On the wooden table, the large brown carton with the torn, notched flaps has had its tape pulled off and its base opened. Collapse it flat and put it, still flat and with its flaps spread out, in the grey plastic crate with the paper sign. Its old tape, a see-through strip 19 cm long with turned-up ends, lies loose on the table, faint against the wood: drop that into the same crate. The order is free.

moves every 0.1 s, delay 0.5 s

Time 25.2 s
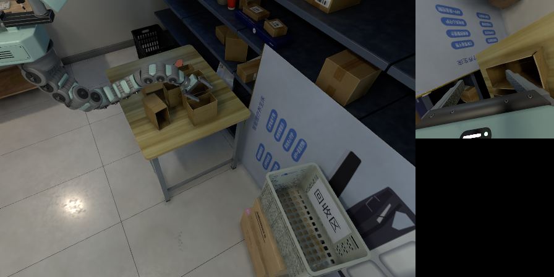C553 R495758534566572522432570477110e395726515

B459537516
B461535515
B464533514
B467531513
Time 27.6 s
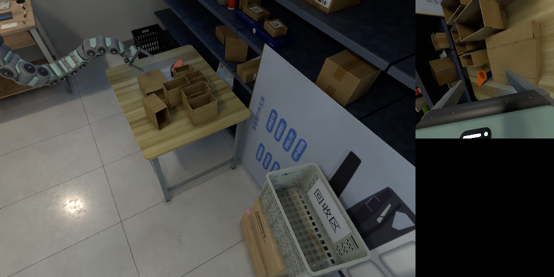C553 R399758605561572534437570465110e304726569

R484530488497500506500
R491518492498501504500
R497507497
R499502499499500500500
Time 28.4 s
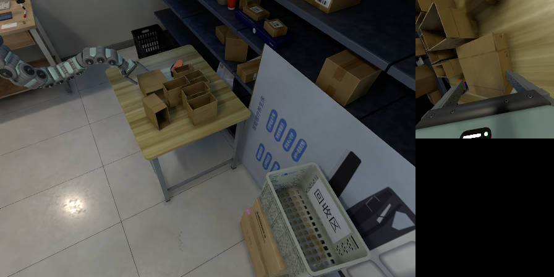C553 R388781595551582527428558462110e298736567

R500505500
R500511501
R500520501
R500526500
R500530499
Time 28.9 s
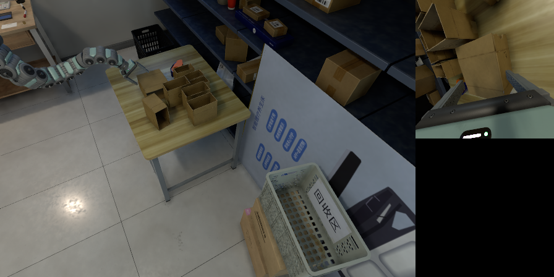C553 R387781595551582527428557461110e297736567

R499529499
R495524497
R490518496e489507499
R487510494e485504502
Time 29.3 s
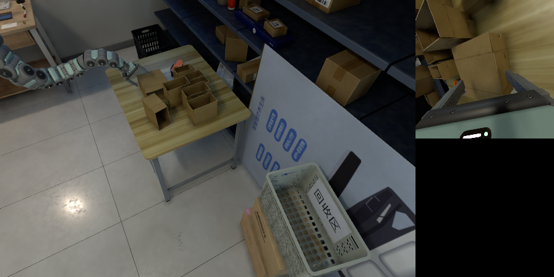C553 R388787595551582527428557461110e297738566

R485506492e483506501
R481507490e481507501
R480508489500500501460e480507500
R479511489499500501460e482507500
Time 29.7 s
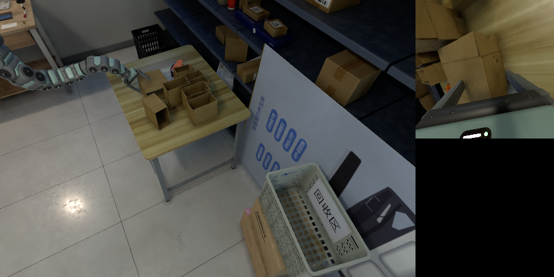C553 R386799594551582527428557461110e296745563

R480512490499500501460
R485510493500500500500
R491506496501500498460
R496504498502500495460
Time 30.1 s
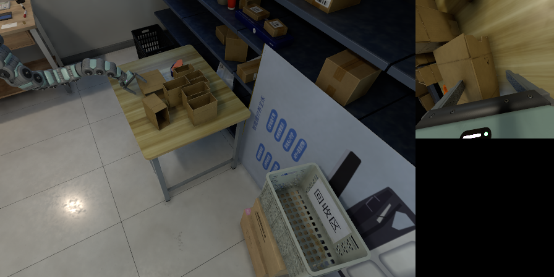C553 R380801591552581528429559462110e288747564

R502501501503500493460
R506498502504500492460
R508497504505500491460
R506499504505500491460
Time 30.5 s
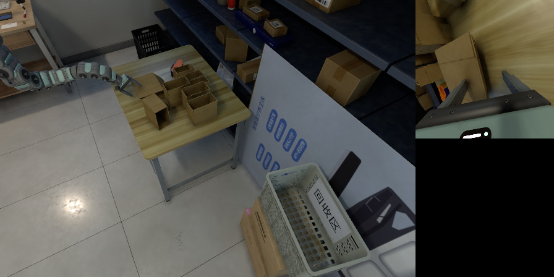C553 R373805587552580528429559462087e280750563

R506498503505500491460
R507498503505500490462
R507498504505500491500
R506498504504500491500
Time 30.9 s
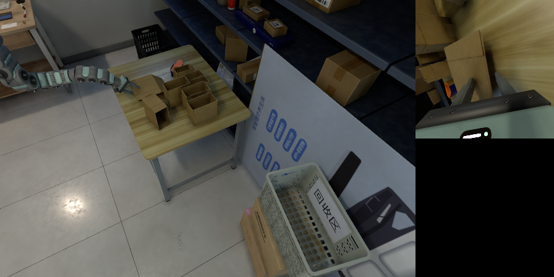C553 R374805588560573532436568465051e274753562

R505499503504500493500
R502498502503500496500
R501495502501500498500
R500491501e500492506
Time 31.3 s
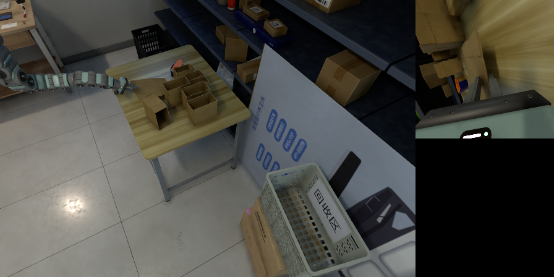C553 R376804589570561538446579471019e270758559

R498489500e502487509
R498488500e502486509
R498488500e503487508
R498488500e503486509
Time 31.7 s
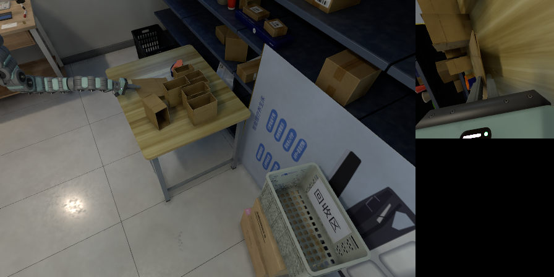C553 R379801590577549541457587477011e267764556

R498488500e503485509
R497487500e503484509
R498484501e505483509
R501473501498500503500e507479511
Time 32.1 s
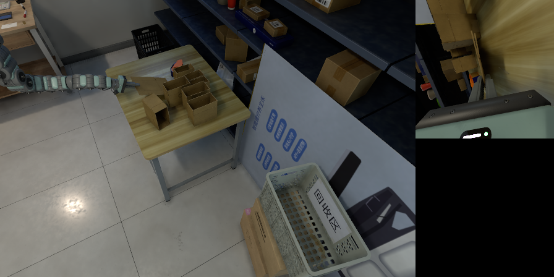C553 R379795591578547541458588478007e266762557

R502464501498500503500e509474513
R504454501499500503500e512469514
R505449503498500503500e516467515
R506447503498500504500e520466515
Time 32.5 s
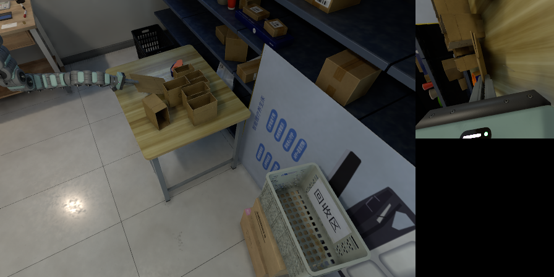C553 R378788590577549541457587477004e266757560

R506447505498500505500e525465515
R509448505497500506500e532463514
R511449507496499507500e538460512
R513449507495499508500e543457510
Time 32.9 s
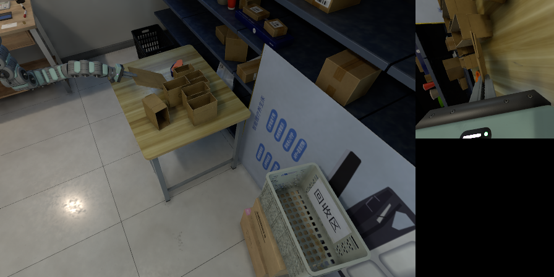C553 R379772591574554540452584474004e270746565

R513450507495500509500
R513451506496500509500
R511455506496499508500
R509465503497500506500e523456497
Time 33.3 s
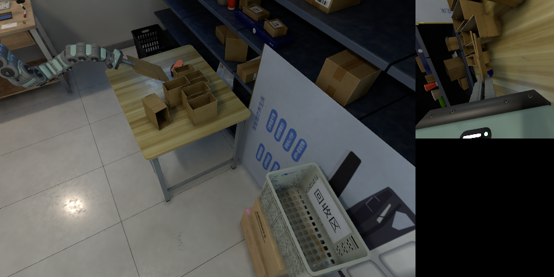C553 R382750593569562537445578471004e280731571

R506478502498500504500
R502489500
R501496500
hold
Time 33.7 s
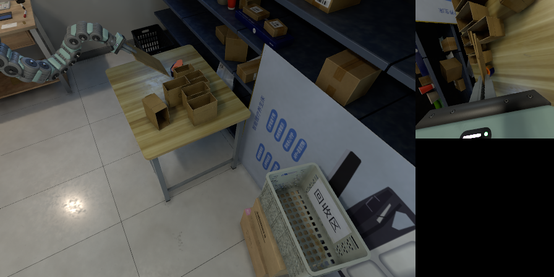C553 R387729596560573532435568465004e298712575

hold
hold
hold
B501499500
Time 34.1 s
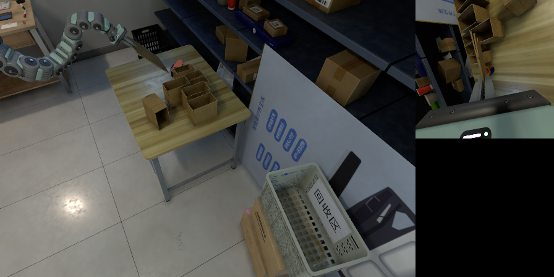C553 R389721596556577530432564463004e306699574

B503497499
B506493498
B509490497
B513486496
B516483495
B519480493
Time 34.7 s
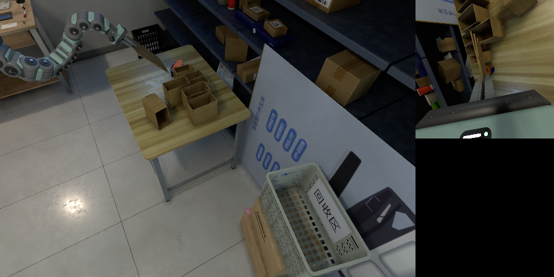C553 R389721596557577530432564464004e306699574

B522477492
B525474492
B527471491
B529468490
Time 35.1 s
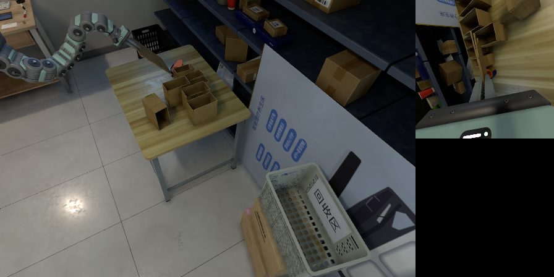C553 R397721592557577529432564464004e312699571

B532465489
B535462489
B537460488
B539458487
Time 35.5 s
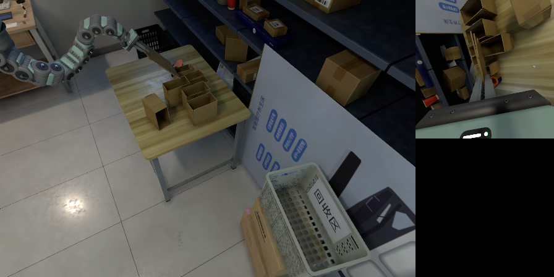C553 R413721581558577528431564466004e326699563

B541456486
B542454486
B544452485
B545450485
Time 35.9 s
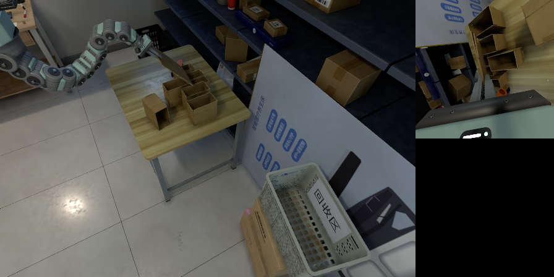C553 R435721566558577526430564468004e348699551

B546449484
B547448484
B549447484
B549447484
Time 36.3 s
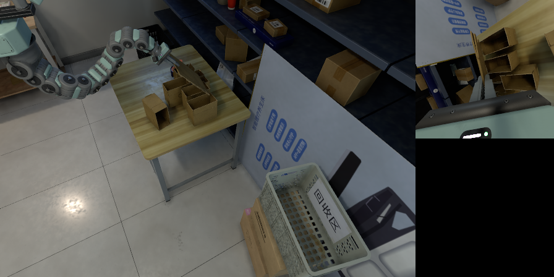C553 R463721545560577523429564471004e374699535

B549447483
B549446483
B549446483
B549446484
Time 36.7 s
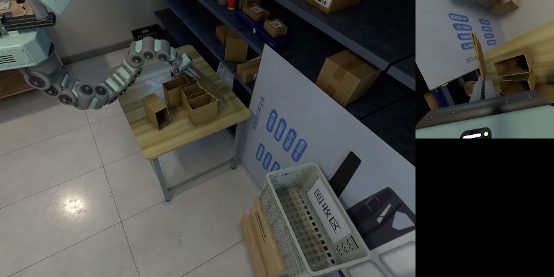C553 R493721520561577521427564475004e404699514

B549447484
B548448484
B547448484
B546449484
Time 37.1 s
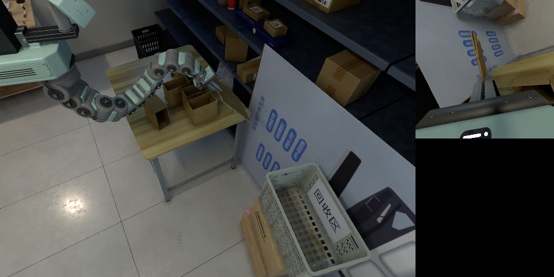C553 R524721492562577517426564479004e434699491

B545451485
B544453486
B542455486
B540456486
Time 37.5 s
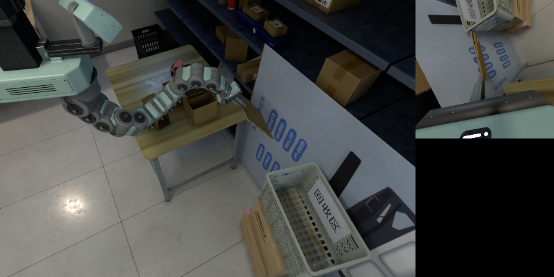C553 R552721464562577514425564483004e463699467

B538458487
B536461488
B534464489
B532466489
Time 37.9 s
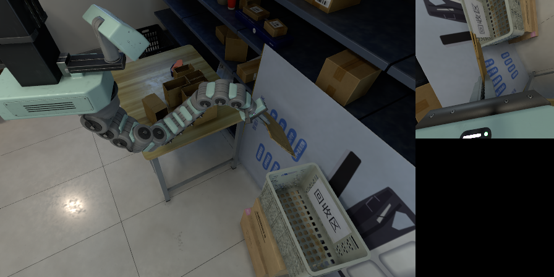C553 R577721436563577511424564486004e488699443

B529468490
B526471491
B524475492
B521478493
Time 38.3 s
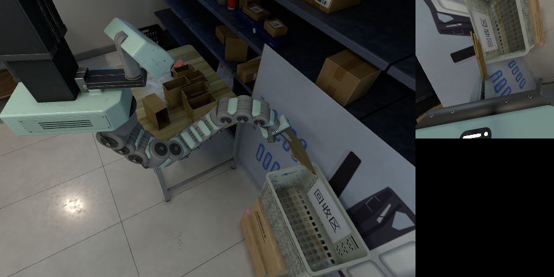C553 R597721412563577509424564489004e509699422

B518481494
B515484495
B512487496
B508491498
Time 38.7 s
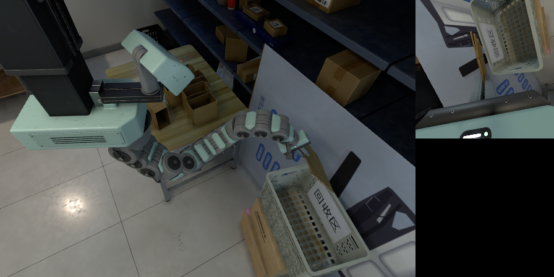C553 R611721393564577507424564491004e524699405

B505495499
hold
hold
hold
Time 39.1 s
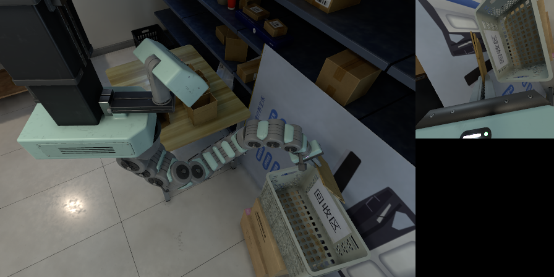C553 R620721381564577506424564493004e534699394

R498507500500499500500
R496515500500498501500
R493528500500497503500
R491537501499495504500
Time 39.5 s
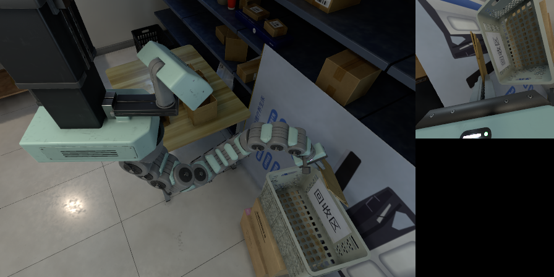C553 R622721379564577505423564493004e536699391

R488545501499494504500
R487550501499494504500
R487550500499494505500
R489550499499495505500e491526496
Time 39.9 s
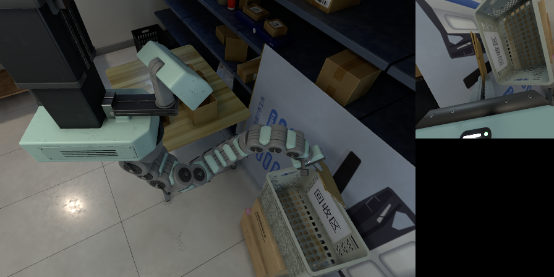C553 R620726379563578507423563492004e535701391

R492549499499496504500e491524496
R495550500499497504500e491524496
R497551501500499503500
R500549500500500503500
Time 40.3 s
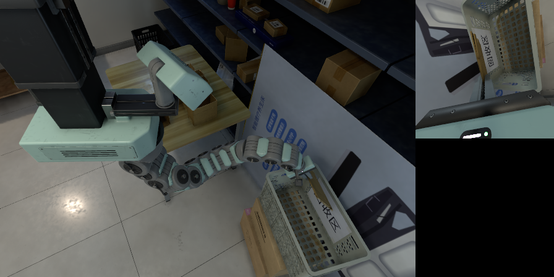C553 R616746380557581511420558484004e532712391

R500550499499500503500
R501548500499500502500
R501543500500500502500
R500537500500500502500
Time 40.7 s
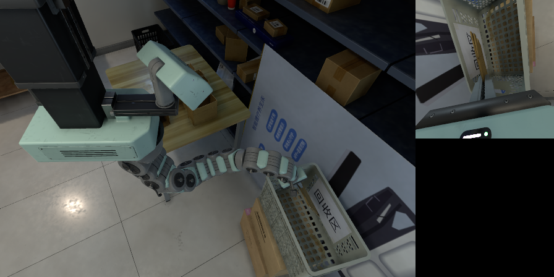C553 R613768380550585513417552478004e528723389

R501526499
R499518501
R500510499
R501505499500500500534
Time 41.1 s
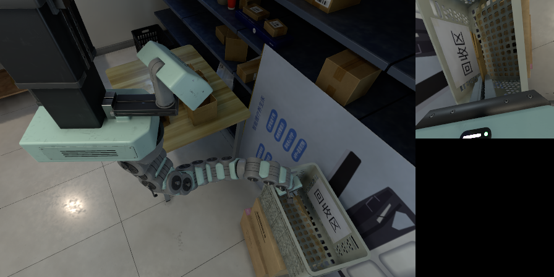C553 R613789380546588512415548478004e526735386

R501502499
hold
hold
hold
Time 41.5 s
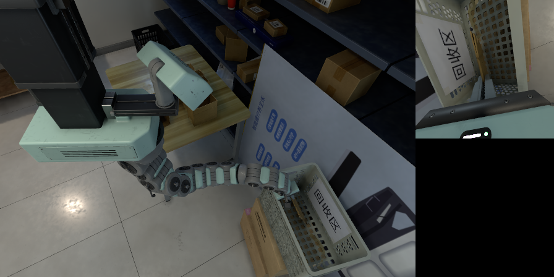C553 R612800380545588512414547478004e526741383

hold
hold
hold
hold
